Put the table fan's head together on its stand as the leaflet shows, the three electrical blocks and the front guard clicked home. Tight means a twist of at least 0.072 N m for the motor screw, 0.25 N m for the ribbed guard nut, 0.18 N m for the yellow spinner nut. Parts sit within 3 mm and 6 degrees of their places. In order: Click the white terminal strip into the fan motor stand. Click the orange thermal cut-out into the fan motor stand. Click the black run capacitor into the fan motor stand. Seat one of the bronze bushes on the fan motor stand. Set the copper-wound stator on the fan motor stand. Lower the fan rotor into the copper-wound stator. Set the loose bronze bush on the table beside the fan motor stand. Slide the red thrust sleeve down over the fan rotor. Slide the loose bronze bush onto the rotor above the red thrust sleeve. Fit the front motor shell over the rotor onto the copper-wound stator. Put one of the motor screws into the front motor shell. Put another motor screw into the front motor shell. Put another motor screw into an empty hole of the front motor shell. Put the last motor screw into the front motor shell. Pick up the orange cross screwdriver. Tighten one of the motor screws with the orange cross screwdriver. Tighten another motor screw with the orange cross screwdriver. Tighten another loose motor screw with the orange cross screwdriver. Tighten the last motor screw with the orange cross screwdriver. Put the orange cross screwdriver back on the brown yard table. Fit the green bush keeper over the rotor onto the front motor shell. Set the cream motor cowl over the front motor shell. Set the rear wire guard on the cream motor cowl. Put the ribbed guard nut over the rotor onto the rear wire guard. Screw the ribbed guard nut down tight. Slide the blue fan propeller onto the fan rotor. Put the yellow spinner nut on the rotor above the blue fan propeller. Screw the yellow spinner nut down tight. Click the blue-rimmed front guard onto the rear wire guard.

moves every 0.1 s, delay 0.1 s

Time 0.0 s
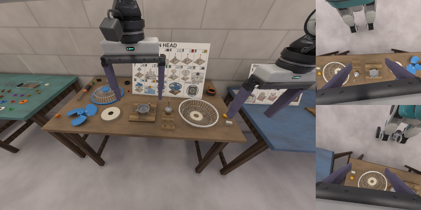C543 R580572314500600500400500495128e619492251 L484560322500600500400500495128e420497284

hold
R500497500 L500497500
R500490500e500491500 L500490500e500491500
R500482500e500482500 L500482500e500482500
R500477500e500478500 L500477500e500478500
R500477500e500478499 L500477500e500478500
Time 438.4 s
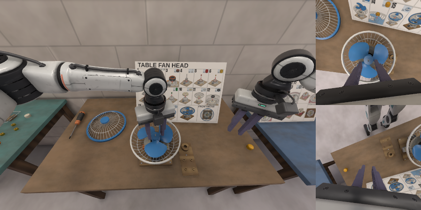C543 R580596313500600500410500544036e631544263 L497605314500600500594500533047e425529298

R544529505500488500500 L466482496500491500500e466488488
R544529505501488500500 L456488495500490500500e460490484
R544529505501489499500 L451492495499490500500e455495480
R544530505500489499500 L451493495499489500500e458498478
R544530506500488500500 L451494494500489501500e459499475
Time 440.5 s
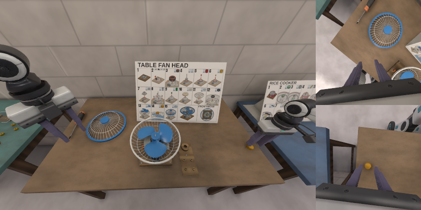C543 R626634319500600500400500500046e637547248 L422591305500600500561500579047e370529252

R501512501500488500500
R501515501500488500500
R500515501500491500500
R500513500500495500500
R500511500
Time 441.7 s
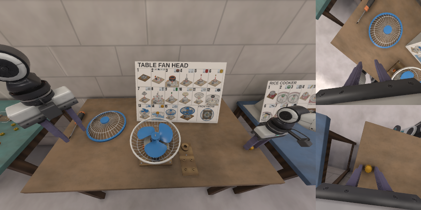C543 R627643320500600500402500483043e636549250 L422591305500600500561500579047e370529252

R500500500500500500460
R500500500500500500490
R500500500500500500490
R500500500500500500490
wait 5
R495486500500492500500
R487473500500483500500
R472470499500474500500
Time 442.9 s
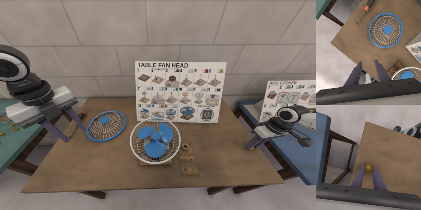C543 R626641320500600500402500478028e636549249 L422591305500600500561500579047e370529252

R458475498499467500500
R451480498499464500500
R449484497499463500500e497500512
R449485498500463501500e495501516
R448484498500464501500e493503520
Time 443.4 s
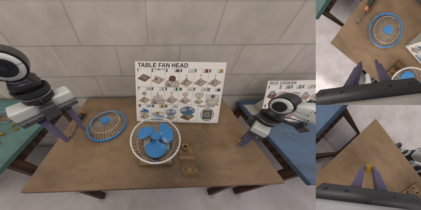C543 R604628318501600500432501426028e636547252 L422591305500600500561500579047e370529252

R448485498499464501500e491505523 Le500498499
R449485498499463500500e490505525
R449485498500463500500
R448485497500464501500
R448484498500464501500
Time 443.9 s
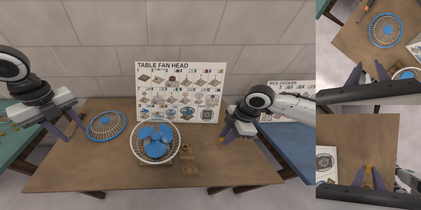C543 R576620317501600500496500400028e630550265 L422591305500600500561500579047e370529252

R449484498500464500500
R449485498500464500500
R448485498499464501500e469498536
R448485498499464501500e466495535
R449484498500464500500
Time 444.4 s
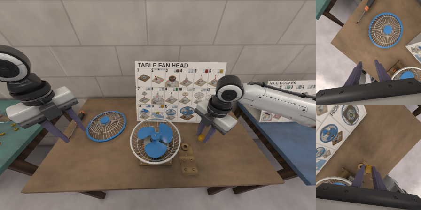C543 R548611315500600500561500421028e616551284 L422591305500600500561500579047e370529252

R449484497500463500500
R449485497500463501500
R449485498500464501500
R449485498500464501500
R449488498500465501500
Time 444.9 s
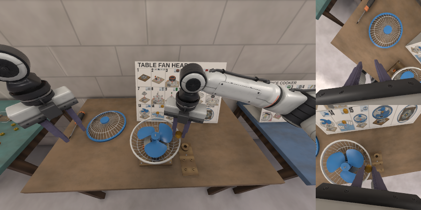C543 R520602314501600500598499478028e592548300 L422591305500600500561500579047e370529252

R453494498501467501500
R466504498501473501500
R480512499500482501500
R492510500500491501500
R498504501
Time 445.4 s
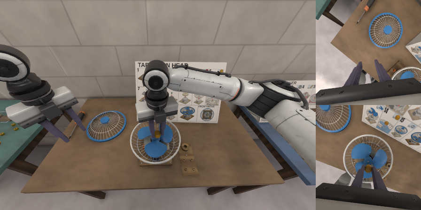C543 R499602312500600500594500533028e572548306 L422591305500600500561500579047e370529252

hold
R501500500500500500500
hold
hold
hold
R499502505
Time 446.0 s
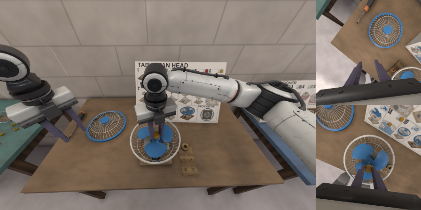C543 R499603312500600500594500534028e572548306 L422591305500600500561500579047e370529251

R498504509
R498506509
R498507506
R499507503
R500507501
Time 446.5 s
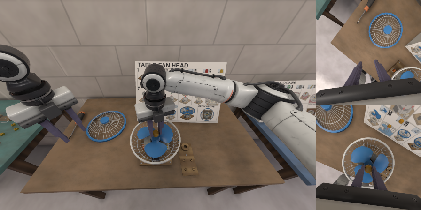C543 R498605316500600500594500534028e571549306 L422591305500600500561500579047e370529251

hold
hold
hold
R500501500
R501499500
R501498501
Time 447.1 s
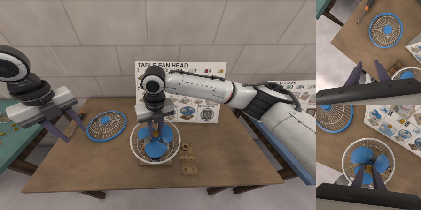C543 R498606316500600500594500534028e571549306 L422591305500600500561500579047e370529251

hold
R500500501
R500502501
R500503500
R500503500
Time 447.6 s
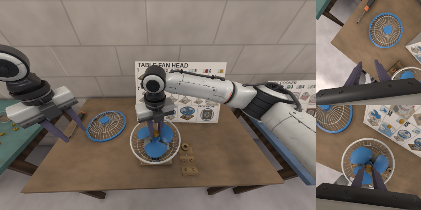C543 R498606316500600500594500534028e571549306 L422591305500600500561500579047e370529251

hold
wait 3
R500501500
hold
hold
hold
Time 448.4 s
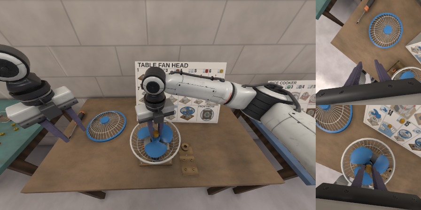C543 R498607316500600500594500534028e572550306 L422591305500600500561500579047e370529251

R500504500
R500507500
R500505500
hold
hold
hold
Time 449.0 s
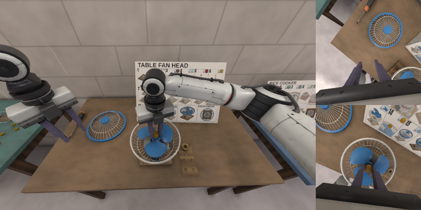C543 R498608316500600500594500534028e572550306 L422591305500600500561500579047e370529252

R500503500500523500500e500499500 L514505498497491495460
R500503500500545500500 L528510497494482490460
R500503500500554500500 L538514497493476486460
R500503500500555500500 L543515496493473484500
R500503500500555500500 L545515497494473482465
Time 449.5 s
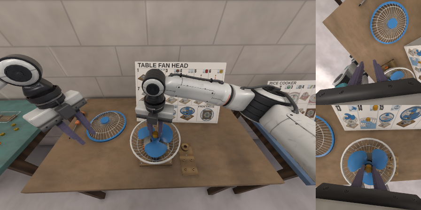C543 R497608316500600500593500462028e571552305 L438596303520598494532500595014e371531255

R500503500500555500500 L545514498496473481500e496510493
R500503500500555500500 L544514500498472481500e493510487
R500503499500555500500e500505499 L544514501501472481500e494511484
R500503500500555500500 L543514502503472481500
R500503500500555500500e501504499 L540512502504473482500
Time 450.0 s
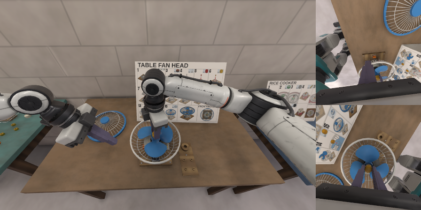C543 R498608316500600500526500403028e571554305 L459603303549587508485499599000e369536251

R500503500500555500500e501494501 L532509502504478485500
R500503500500555500500 L524506501504485489500
R501503500500555500500 L513503500503492494500
R501503500500555500500e500505499
R500503500500555500500
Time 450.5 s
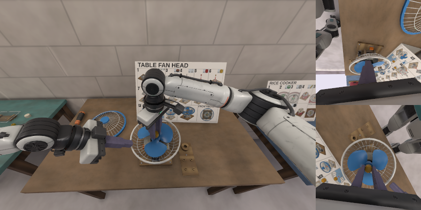C543 R498608316500600500431500427028e571553305 L472607304560574529456500590000e368541248

R500503500500556500500e501499500
R500503500500556500500e502494501
R501503500500555500500
R501503500500555500500
R500503500500555500500e499505499
